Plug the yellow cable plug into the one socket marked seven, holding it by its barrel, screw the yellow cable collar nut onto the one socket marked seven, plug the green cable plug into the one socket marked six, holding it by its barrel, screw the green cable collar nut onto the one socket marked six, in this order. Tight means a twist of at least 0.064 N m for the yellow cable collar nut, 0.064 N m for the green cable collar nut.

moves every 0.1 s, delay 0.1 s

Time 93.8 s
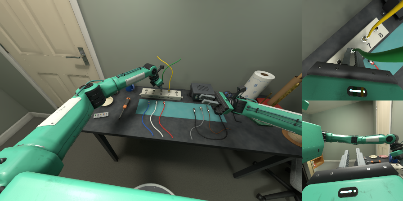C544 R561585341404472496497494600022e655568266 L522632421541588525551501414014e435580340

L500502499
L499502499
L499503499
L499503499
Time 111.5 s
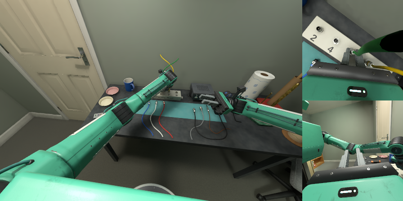C544 R561586341404472496497494600022e655568266 L523638422491587549598500519017e459603330

L500498499500546500500
L500498499501546500500
L500498499501546500500e477496505
L500498499501546501500
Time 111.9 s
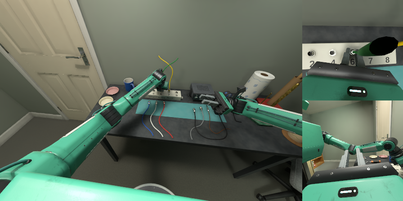C544 R561586341404472496497494600022e655568266 L523638422520587546592499461017e448606331

L500498499501546501500
L499499498501545500500
L499499498501545500500
L499499498501540501500
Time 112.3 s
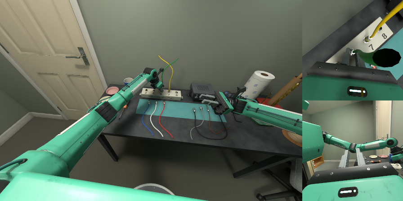C544 R561585341404472496497494600022e655568266 L523638422547586519540499408017e447598334

L499499498501534501500
L499499499501521500500
hold
hold
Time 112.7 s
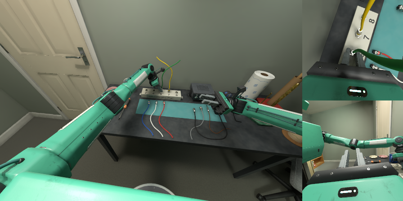C544 R561585341404472496497494600022e655568266 L523638421550586499500499400017e456588337

L498499499
hold
hold
hold
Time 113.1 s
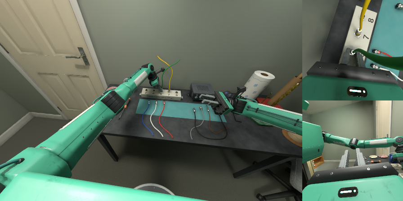C544 R561585341404472496497494600022e655568266 L523638421550586500500500400017e456588337

hold
L499499499500491500510
L499499499500480500508
L499499500500467500500
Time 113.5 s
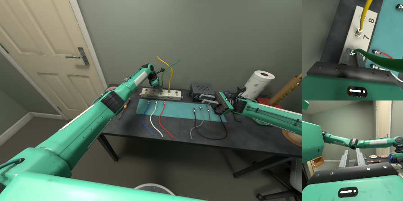C544 R561585341404472496497494600022e655568266 L523638421550587504508499400027e451593336

L498498500500456500500
L499498500500450500500
L499499499500448499500
L499499499500447499500
